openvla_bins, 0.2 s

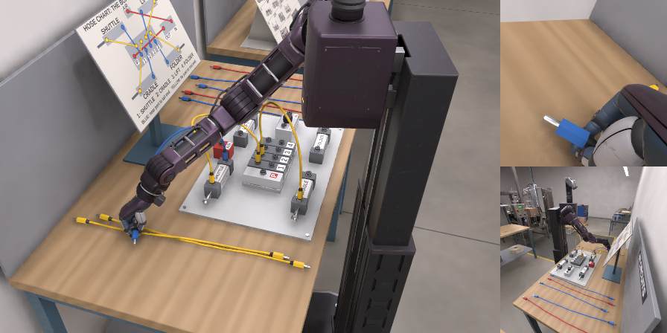R -298 182 1303, 10 90 43, -99 13 -4, 0, tips 8 40 101, 15 41 103, 5 38 53, -8 34 48, -18 35 43. Base. Camera 1839, -1 -77 -64

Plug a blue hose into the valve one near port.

128 127 126 128 128 128 0 128 128 128 128 127 128 128 128 128 128 129 127 128 128 127 128 128 128
